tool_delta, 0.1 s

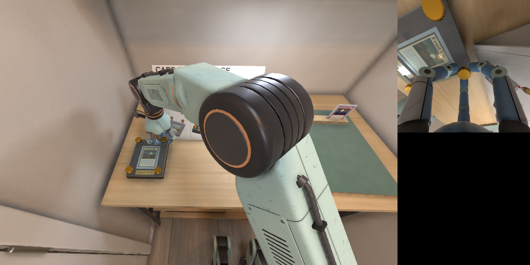R -144 524 375, 1 100 0, 79 -1 62, 25, tips 0 -20 145, 19 10 146, -17 11 146. Base. Camera 571, 0 79 62, 100 0 0

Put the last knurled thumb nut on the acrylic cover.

R500501499501500445499t500500500i500500500m501499500
